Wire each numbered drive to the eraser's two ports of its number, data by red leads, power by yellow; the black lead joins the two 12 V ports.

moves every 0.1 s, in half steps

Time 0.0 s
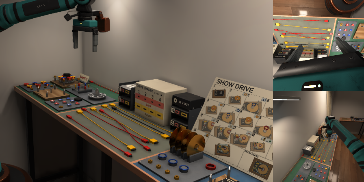C515 R445559634500600500421500561110

R496498499
R504504499502502499500
R517516498505504495500
R539536494513506489500
R560558492519510484500
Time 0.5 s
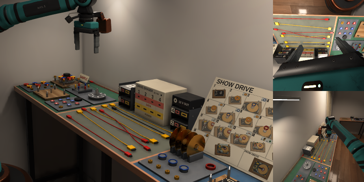C515 R448562634502600503422500563110

R578576488524514480500
R589586487527516476500
R594590489528516473500
R597592487529518471500
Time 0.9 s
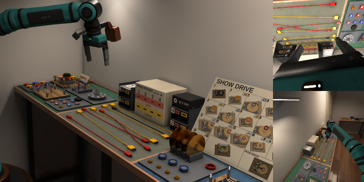C515 R462575632514598516427499569110

R597592487529518471500
R597594485527518470500
R595590487525516470500
R591584488523516471500
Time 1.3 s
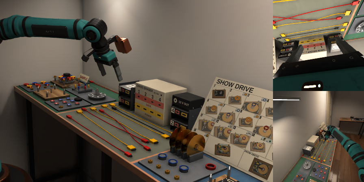C515 R478591630532590528434499575110

R575570490520514474500
R558556491516512480500
R535534495
R515514498
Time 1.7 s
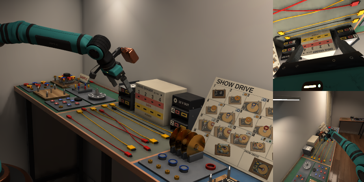C515 R489601628545583534440500580110

hold
R500498500501500498500
R498498499
hold
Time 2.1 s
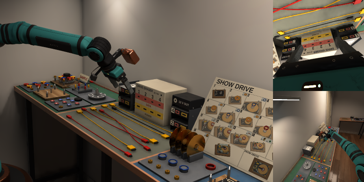C515 R490602628546582535440500580110

hold
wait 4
R496494499
R494494500
hold
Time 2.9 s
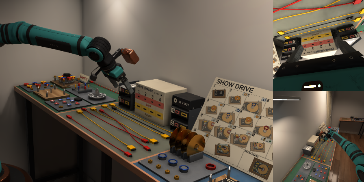C515 R490602628546582535440500580110

hold
R498496499
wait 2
R504500495501506498460
R509504488501514498460
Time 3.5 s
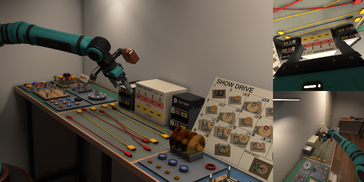C515 R490602628546582534440500580095

R522512479503526497460
R530518473504536495467
R538522467504542495500
R543524464502546492500
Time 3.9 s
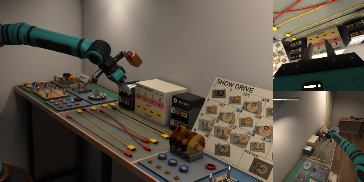C515 R495605624553580527455500589040

R544524462502548492500
R544526462502550492500
R544524462500550492500
R544524462500548492500
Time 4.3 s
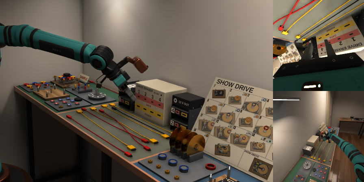C515 R502610618561578512481499598040

R544524460500548492500
R544524460500548492500
R546524463498550491500
R546524463498550491500
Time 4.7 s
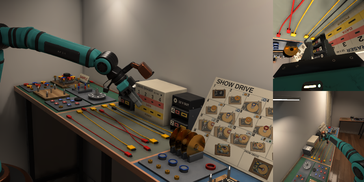C515 R510614612565575495509499600040

R544524462496548491500
R542524462496548491500
R544526462496548491500
R544524462496550491500
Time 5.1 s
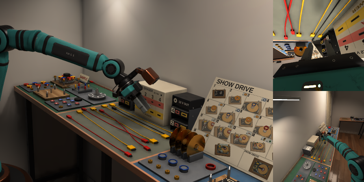C515 R517619605565572475535500594040

R544524462496550493500
R544524462496550493500
R542526462495548495500
R542524462496546493500
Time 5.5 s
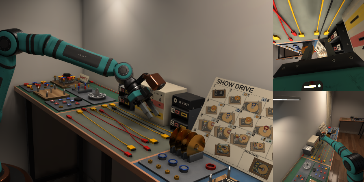C515 R525623599558569457560500580040

R539526463495544495500
R539524465495540495500
R533520470495534496500
R525516476497524497500
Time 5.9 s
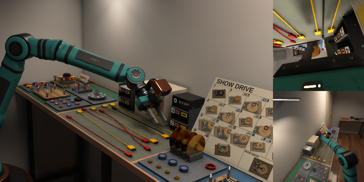C515 R532628593548567443577500564040

R514508485499514498500
hold
hold
hold
hold
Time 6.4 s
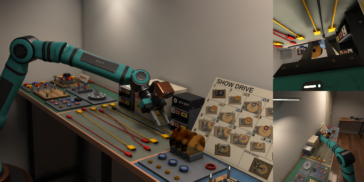C515 R534630591545566439581500559040

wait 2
R501508496500500500491
R504520493
R507536491
R507544491
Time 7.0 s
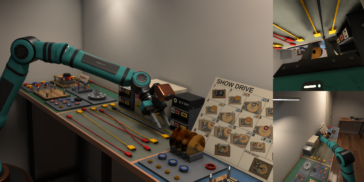C515 R535633590545566439581500559040

R504542493500498500500
R502536494
R499522498
hold
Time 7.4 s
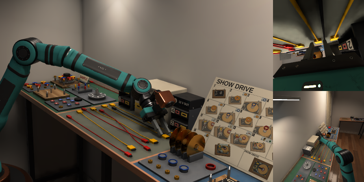C515 R535639590545566440580500560031

hold
R498498499500500500469
R498498499
hold
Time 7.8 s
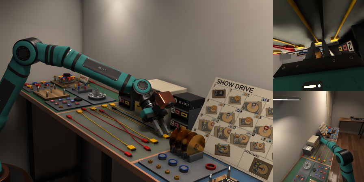C515 R535640590545566440580500560022

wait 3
R498492499500494500500
R498488499500488500500
R498478499500476500500
R498472501500466500500
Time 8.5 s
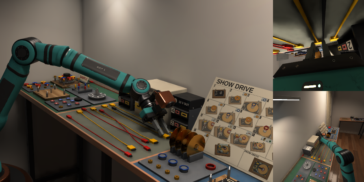C515 R536639590548566442577500564022

R498466501501456498500
R500466500501452498500
R501470498501452498500
R504472495500452500500
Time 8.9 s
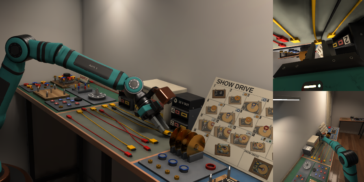C515 R536634590561566456558500581022

R504476493500452500500
R503480488500452500500
R506484487501452498500
R506486485501454498500
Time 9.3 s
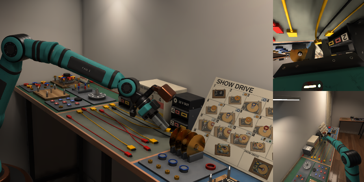C515 R537631588570566474534500594022

R506486485501454498500
R506488485500452500500
R508488488500450500500
R508490488501450498500
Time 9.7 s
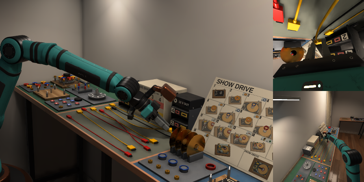C515 R538630586574566494508500600022

R508490488501450498500
R508492488501452498500
R508494492501454498500
R511494497501456498500
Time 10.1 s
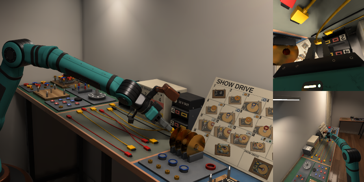C515 R540629584574566514481500598022

R512498503500458500500
R513500506500460500500
R513502512500464500500
R515504514502466501500
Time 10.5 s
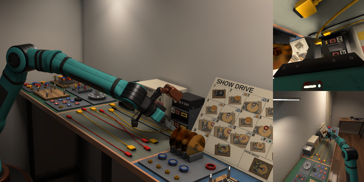C515 R542630585569566530459501591022

R516504517502468501500
R517504515500470500500
R520504518500474500500
R523500521500482500500
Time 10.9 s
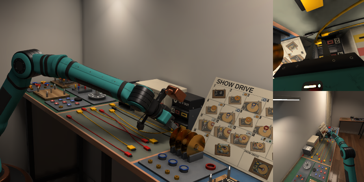C515 R546631587562566542444500583022

R520500518500488500500
hold
R501496504501498498500
hold
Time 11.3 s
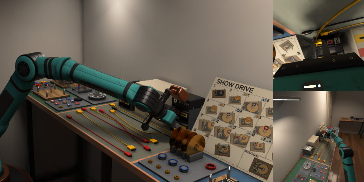C515 R548631590560566545440500580022

hold
hold
R503496503
R507496506
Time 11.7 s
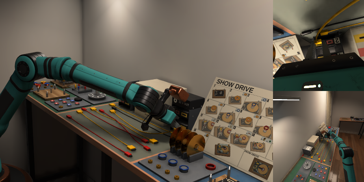C515 R549631590560566545440500580022

R510494509
R510496509
R512496509
R511498511
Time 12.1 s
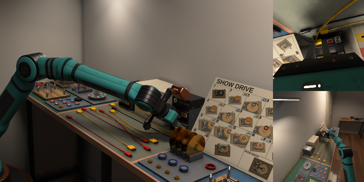C515 R550631591560566545440500580022

R515500512
R519502515
R522502517
R524504517
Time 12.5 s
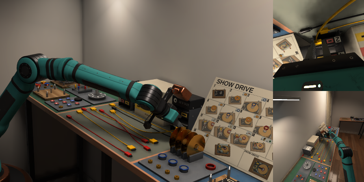C515 R551631591559567545440500580022

R524504517
hold
hold
hold
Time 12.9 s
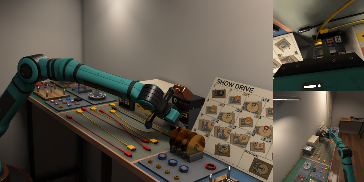C515 R551631592559567545439500579022

hold
hold
R507504506
R498504499
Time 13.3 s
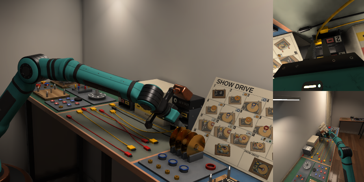C515 R552631592559567545440500580022

R496504499
R496504499501502498511
hold
R499502502
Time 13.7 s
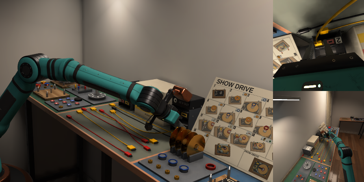C515 R552632593560566545440500580033

hold
hold
hold
hold
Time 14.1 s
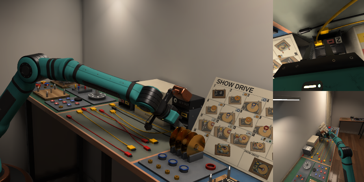C515 R552632592560566545440500580033

hold
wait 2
R485484494500498500500
R470474490500494500507
R443460497499484502500
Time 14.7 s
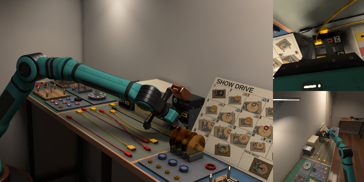C515 R549630591560566546439500579040

R420458511497474503500
R405468538496464505500
R399478559494458507500
R401490574494456507500
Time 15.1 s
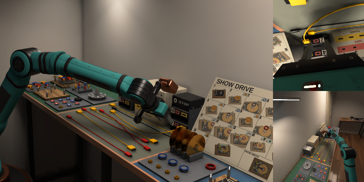C515 R535625597548569555425500566040

R402496583492454506500
R404498586493454504500
R405498588493454504500
R408500587493454504500
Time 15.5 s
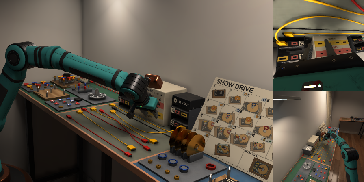C515 R520625611532572562411501545040

R407500589493454504500
R411502592493452504500
R411500592493452504500
R414502595491452504500
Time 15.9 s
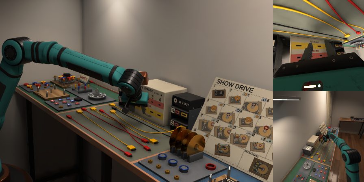C515 R506626626514575564402501520040

R414502595491454504500
R415502597491454502500
R417502598491454502500
R419502598492454500500
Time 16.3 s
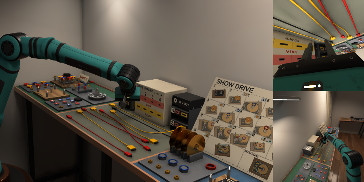C515 R492627642497579562400500494040

R422502597492454500500
R425506591494458500500
R431508585494462500500
R445514566496470499500
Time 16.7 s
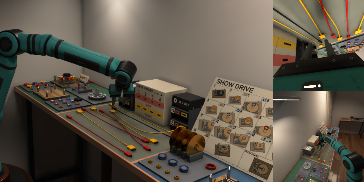C515 R481628657483581556404500471040

R458514549496478499500
R474510526
hold
R493500502500498500500
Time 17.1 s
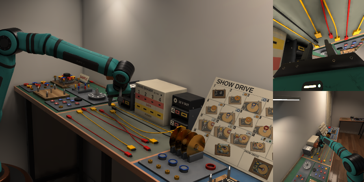C515 R477630662479582553407500464040

hold
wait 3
R495508505500496500500
R493520511500492500500
R490536514500488500500
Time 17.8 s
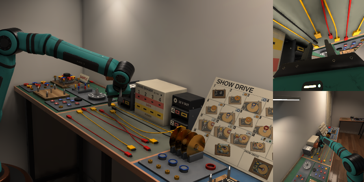C515 R476632663478582553407500462040

R489546516500486500500
R491546512
R494538507500494500500
R496520501
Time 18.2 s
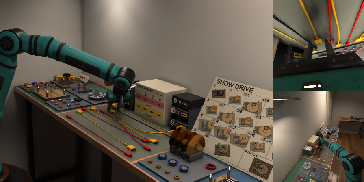C515 R475639665475582552410500457040

R496508499
hold
R498498499500500500460
hold
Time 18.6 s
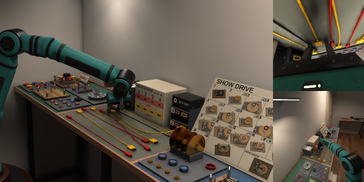C515 R475641665475582552410500456040

hold
hold
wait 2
R496482499500506500500
R495468495500514500500
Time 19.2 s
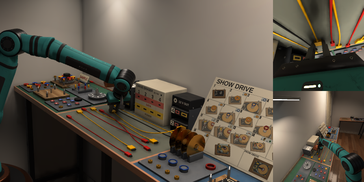C515 R475640665475582552410500457022

R490454483501526498500
R488450468501534498500
R482458452501542498500
R479466440500546500500
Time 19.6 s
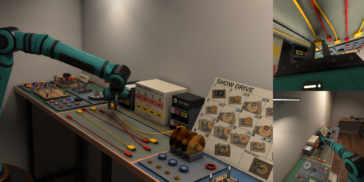C515 R474633661484582555404500473022

R480476430500548500500
R481482426500548500500
R492486425501550498500
R500488423498550499500
